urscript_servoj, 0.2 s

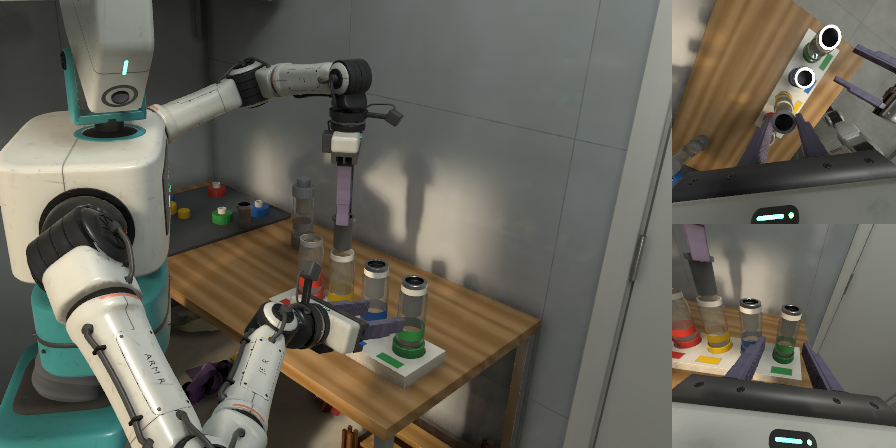R joints 37 54 -68 133 -6 -43 -115, 488 -64 979, 79 53 -31, 56 -83 0, 68. L joints 108 30 -88 92 -74 100 45, 464 126 1096, 0 0 -100, -31 -95 0, 44. Torso joints 385. Camera 187 -981 1547, 21 90 -38, 98 -22 4
servoj([0.6444, 0.9434, -1.1790, 2.3180, -0.1075, -0.7423, -2.0128]) # right
rq_move(120) # right
servoj([1.8856, 0.5277, -1.5415, 1.5970, -1.2878, 1.7480, 0.7879]) # left
rq_move(168) # left
set_torso([0.385])

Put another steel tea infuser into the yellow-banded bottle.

servoj([1.8675, 0.5362, -1.5498, 1.6161, -1.3031, 1.7281, 0.7935]) # left
rq_move(192) # left
